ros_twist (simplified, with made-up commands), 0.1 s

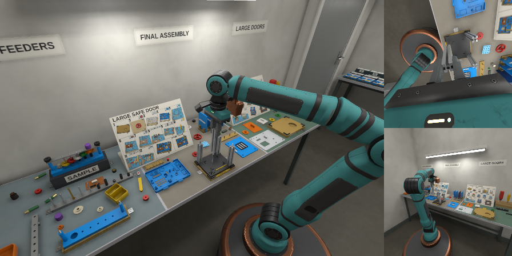R 399 96 286, 0 0 -100, 97 -24 0, 21. Base. Camera 13 672 771, 56 -61 -56, -73 -68 1

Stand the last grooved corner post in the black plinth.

twist: {linear: {x: 0.010, y: -0.001, z: -0.030}, angular: {x: 0.00, y: 0.00, z: 0.00}}
gripper: {position: 0.000}
cmd_vel: {linear: {x: 0.000, y: 0.000}, angular: {z: 0.00}}
